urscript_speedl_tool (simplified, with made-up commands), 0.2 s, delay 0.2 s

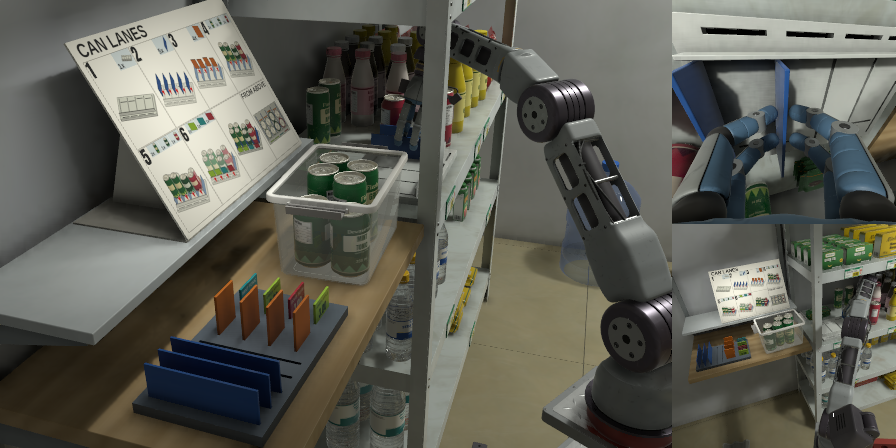R 160 544 1549, -26 95 -18, -27 -26 -93, 12, tips 18 -14 146, 18 14 146, -18 14 146, -18 -14 146. Base. Camera 600, 0 44 90, 100 1 0

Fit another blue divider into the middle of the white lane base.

speedl(in_tool([0.114, 0.005, -0.093, -0.62, -0.17, 0.08]), a=5)
rq_move(229)
set_thumb([0.000, 0.000, 0.000])
set_index([0.000, 0.000, 0.000])
set_middle([0.000, 0.000, 0.000])
set_ring([0.000, 0.000, 0.000])
set_base([0.000, 0.000, 0.00])
